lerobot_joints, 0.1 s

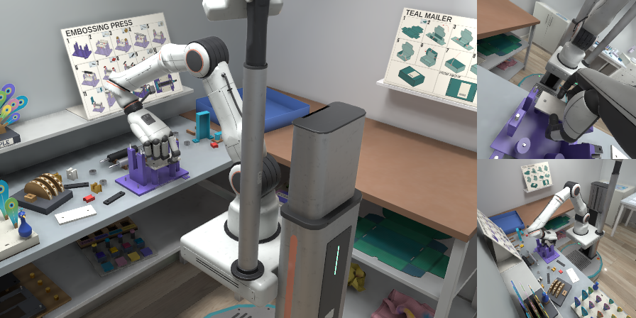R joints -5 24 96 -46 124 145, 471 -3 80, -3 -14 -99, -100 0 3, 29, tips 23 32 155, 24 101 157, 9 64 89, -14 61 80, -31 59 72. Torso joints 401. Base. Camera -752 971 889, 60 -66 -46, -73 -68 2
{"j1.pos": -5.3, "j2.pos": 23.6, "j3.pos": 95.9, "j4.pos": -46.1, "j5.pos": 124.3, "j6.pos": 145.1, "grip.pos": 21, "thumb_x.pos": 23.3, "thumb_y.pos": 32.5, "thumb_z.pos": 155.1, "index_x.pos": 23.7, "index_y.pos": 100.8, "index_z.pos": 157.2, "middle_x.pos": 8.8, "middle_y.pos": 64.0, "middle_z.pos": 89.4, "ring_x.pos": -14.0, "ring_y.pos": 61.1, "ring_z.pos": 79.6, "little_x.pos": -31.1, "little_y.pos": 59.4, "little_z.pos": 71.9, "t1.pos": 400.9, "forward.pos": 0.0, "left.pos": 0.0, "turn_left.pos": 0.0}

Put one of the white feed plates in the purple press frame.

{"j1.pos": -5.4, "j2.pos": 23.6, "j3.pos": 95.9, "j4.pos": -46.2, "j5.pos": 124.4, "j6.pos": 145.1, "grip.pos": 10, "thumb_x.pos": 23.6, "thumb_y.pos": 40.7, "thumb_z.pos": 152.8, "index_x.pos": 25.0, "index_y.pos": 91.8, "index_z.pos": 154.1, "middle_x.pos": 8.8, "middle_y.pos": 63.4, "middle_z.pos": 89.7, "ring_x.pos": -14.2, "ring_y.pos": 61.5, "ring_z.pos": 79.4, "little_x.pos": -30.4, "little_y.pos": 59.1, "little_z.pos": 72.2, "t1.pos": 400.9, "forward.pos": 0.0, "left.pos": 0.0, "turn_left.pos": 0.0}
